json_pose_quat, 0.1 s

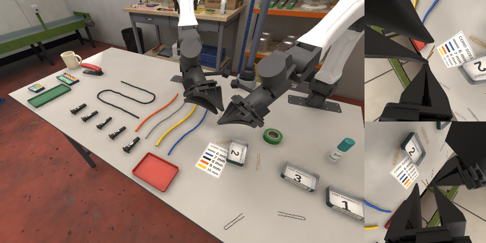R 399 -49 135, 54 58 -61, 13 66 74, 26. L 441 -31 126, 57 -56 -61, -15 65 -74, 0. Camera 817 27 494, -64 -32 -70, -40 91 -6
{"right": {"position": [0.399, -0.049, 0.135], "rotation": [0.232, 0.174, 0.881, 0.375], "gripper": 0.026}, "left": {"position": [0.441, -0.031, 0.126], "rotation": [0.243, -0.187, 0.876, -0.372], "gripper": 0.000}}

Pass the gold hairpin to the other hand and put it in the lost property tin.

{"right": {"position": [0.399, -0.048, 0.136], "rotation": [0.233, 0.174, 0.880, 0.376]}, "left": {"position": [0.440, -0.031, 0.126], "rotation": [0.242, -0.186, 0.876, -0.373]}}
